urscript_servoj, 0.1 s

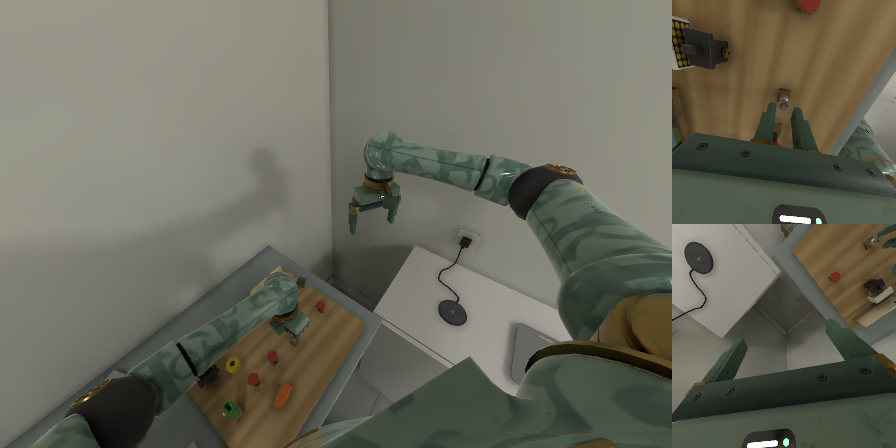R joints 77 53 -78 91 118 -111 -105, 478 -320 1188, -1 0 -100, 3 100 0, 110. L joints 47 -1 -79 62 74 -94 31, 396 -33 947, 0 0 -100, -87 -49 0, 22. Torso joints 562. Base. Camera 93 -35 1607, 68 -31 -67, -41 -91 0
servoj([1.3384, 0.9168, -1.3637, 1.5831, 2.0558, -1.9349, -1.8359]) # right
rq_move(0) # right
servoj([0.8151, -0.0181, -1.3838, 1.0879, 1.2939, -1.6473, 0.5463]) # left
rq_move(204) # left
set_torso([0.562])
set_base([0.000, 0.000, 0.0000])

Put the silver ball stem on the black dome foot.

servoj([0.8010, -0.0251, -1.3867, 1.0463, 1.2752, -1.6003, 0.4844]) # left
set_base([0.000, 0.000, -0.0001])
